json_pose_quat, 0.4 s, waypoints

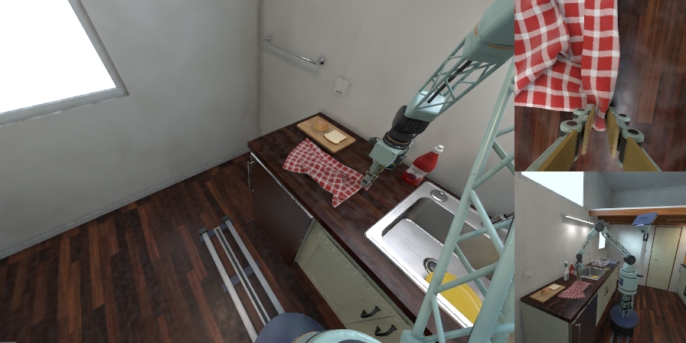R 763 -84 199, -1 0 -100, 79 -61 -1, 22. Base. Head 19 48. Camera 54 236 907, 63 21 -75, 32 -95 0
{"arm": {"position": [0.763, -0.084, 0.199], "rotation": [0.003, -0.898, -0.439, 0.001], "gripper": 0.022}, "base": [0.000, 0.000, 0.000], "head": [0.329, 0.844]}

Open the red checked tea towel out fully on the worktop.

{"arm": {"position": [0.795, -0.111, 0.204], "rotation": [0.000, -0.898, -0.439, 0.001]}}
